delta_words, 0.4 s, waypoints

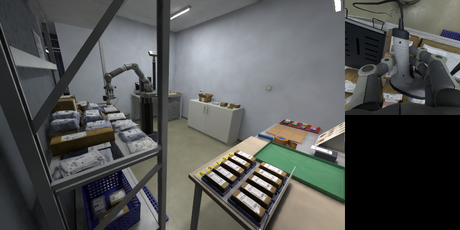R -865 336 1738, -5 100 1, 73 4 -68, 27, tips 0 -25 176, 30 23 180, 0 25 180, -30 48 178. Base. Camera 1434, 1 31 95, 100 -3 0

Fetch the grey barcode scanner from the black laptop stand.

R right 126 down 2 near 79 tipaway 3 ccw 13 tipleft 17 close 15t500515495i500490497m500490497r500500500 B500500500
